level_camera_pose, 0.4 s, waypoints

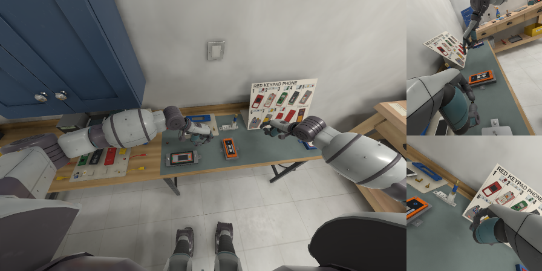R 389 662 437, 0 100 -1, -15 1 99, 0, tips 44 96 117, 40 136 149, 7 50 80. L -2 662 391, 6 99 -13, -91 0 -41, 0, tips 24 -43 133, 27 -73 135, 9 -55 88. Base. Head 2 56. Camera 758, 0 83 56, 100 0 0
R597666359500600499485501599000t500500500i500500500m500500500 L499665348506599487409500459000t500500500i500500500m500500500 B500500500 E500500

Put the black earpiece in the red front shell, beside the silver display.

R597665359501600500485500599000 L500665348506599487409500459000t500498499i500502499 B519430478 E499500
